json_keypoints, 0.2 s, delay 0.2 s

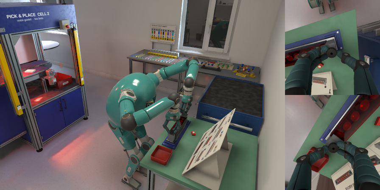R 436 -253 106, 1 1 -100, 75 67 2, 21, tips 0 -19 145, 12 18 147, -12 20 146. L 435 13 105, 1 -1 -100, 30 95 0, 21, tips 0 19 145, 12 -19 148, -12 -19 147. Base. Camera 773 -1204 874, -45 77 -46, 86 51 1
{"right": {"points": [434.7, -254.0, 226.1, 421.0, -266.3, 105.8, 451.3, -239.2, 106.4], "thumb": [0.0, -18.6, 145.1], "index": [11.5, 18.5, 146.7], "middle": [-11.5, 19.8, 146.4]}, "left": {"points": [434.4, 13.2, 224.9, 441.2, 32.2, 104.9, 429.0, -7.1, 105.0], "thumb": [0.0, 19.4, 144.8], "index": [11.5, -18.9, 147.6], "middle": [-11.5, -18.6, 147.1]}, "base": [0.0, 0.0, 0.000]}

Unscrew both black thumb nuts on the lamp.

{"right": {"points": [433.6, -252.4, 226.7, 411.7, -251.8, 106.5, 458.1, -251.3, 107.0], "thumb": [0.0, -21.6, 145.1], "index": [11.5, 20.6, 146.5], "middle": [-11.5, 22.0, 146.1]}, "left": {"points": [435.7, 12.7, 224.6, 455.6, 25.0, 104.6, 416.1, 0.3, 104.6], "thumb": [0.0, 22.5, 144.8], "index": [11.5, -20.9, 146.6], "middle": [-11.5, -21.6, 146.1]}, "base": [-0.1, 0.2, 0.000]}
